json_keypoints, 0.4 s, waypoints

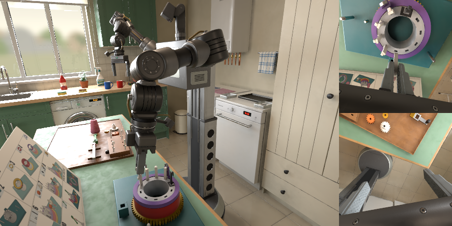R 373 -227 346, 0 0 -100, 50 -87 0, 110. L 585 584 162, 16 -3 -99, 17 99 0, 8. Base. Camera 743 1053 482, -47 -83 -31, -86 50 -4
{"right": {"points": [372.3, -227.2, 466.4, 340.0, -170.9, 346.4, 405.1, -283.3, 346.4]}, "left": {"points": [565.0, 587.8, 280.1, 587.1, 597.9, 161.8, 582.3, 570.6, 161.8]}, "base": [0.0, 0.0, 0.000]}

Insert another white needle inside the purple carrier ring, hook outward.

{"right": {"points": [372.0, -228.1, 466.3, 339.6, -171.6, 346.4, 404.8, -284.1, 346.3]}, "left": {"points": [564.8, 587.1, 277.1, 587.0, 593.5, 158.9, 583.4, 573.8, 158.9]}}
